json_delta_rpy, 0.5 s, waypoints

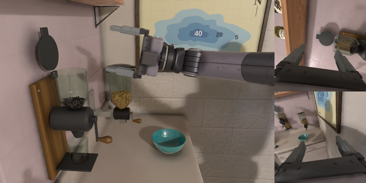R 285 -329 1262, 75 64 -18, 65 -76 -1, 94. L 395 641 1420, 63 76 17, 10 13 -99, 94. Camera -69 885 1494, 77 -53 -34, -57 -82 -1

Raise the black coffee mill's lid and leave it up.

{"done": true}
